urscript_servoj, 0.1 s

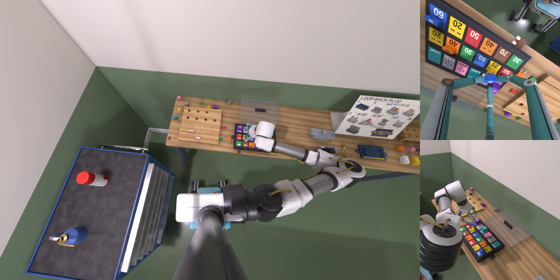R joints 67 77 -89 143 51 -72 -11, 456 -273 109, 34 4 -94, 12 99 9, 27, tips 0 -21 199, 19 12 200, -13 8 198. Torso joints 438. Base. Camera 35 -11 1081, 36 0 -93, -1 -100 -1
servoj([1.1763, 1.3406, -1.5467, 2.4899, 0.8957, -1.2630, -0.1893])
rq_move(216)
set_thumb([0.000, -0.021, 0.199])
set_index([0.019, 0.012, 0.200])
set_middle([-0.013, 0.008, 0.198])
set_torso([0.438])
set_base([0.000, 0.000, 0.0000])

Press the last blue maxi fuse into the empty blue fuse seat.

servoj([1.1594, 1.3552, -1.5460, 2.5021, 0.8479, -1.2631, -0.0976])
rq_move(238)
set_thumb([0.000, -0.017, 0.198])
set_index([0.016, 0.006, 0.198])
set_base([0.000, 0.000, -0.0001])
